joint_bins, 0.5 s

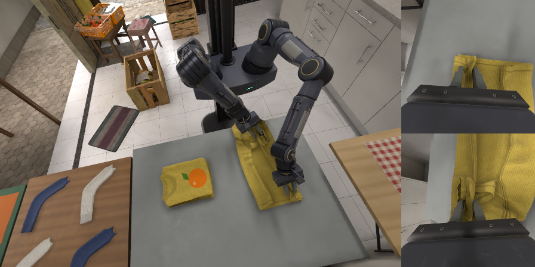R joints -7 63 10 121 8 -27 -8, 412 30 44, 36 46 -81, 19 -89 -42, 23. L joints 0 84 26 55 -92 47 65, 714 68 30, 50 14 -86, 8 -99 -12, 24. Torso joints 572. Base. Camera 866 -241 911, -53 -1 -85, 20 97 -14

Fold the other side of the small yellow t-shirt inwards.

105 112 105 138 154 132 124 63 129 126 131 139 124 106 135 62 128 128 128 128
